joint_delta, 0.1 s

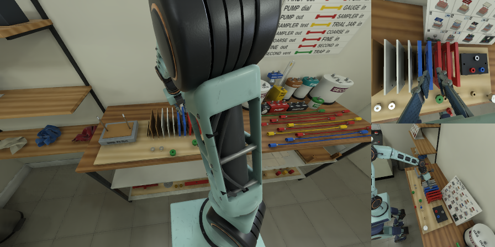R joints -44 18 -32 109 -11 43 8, 530 66 184, 29 -22 -93, 19 -94 29, 20. Torso joints 352. Base. Camera -1 124 639, 68 -9 -73, -14 -99 0

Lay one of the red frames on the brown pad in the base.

R659543533412650594359500 B500500500
